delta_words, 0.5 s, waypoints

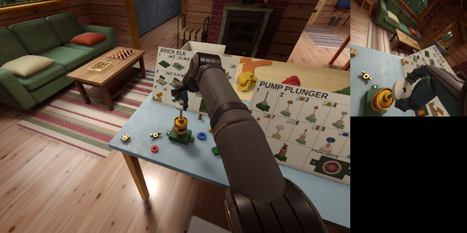R 25 360 447, 0 100 0, -34 0 94, 43, tips 13 9 105, 20 65 105, 5 65 105. Base. Head 22 44. Camera 1341, 0 69 72, 100 0 0

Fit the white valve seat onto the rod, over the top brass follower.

R down 11 tipaway 0 close 15t500511499i499494499m500494499 B500500500 E500500
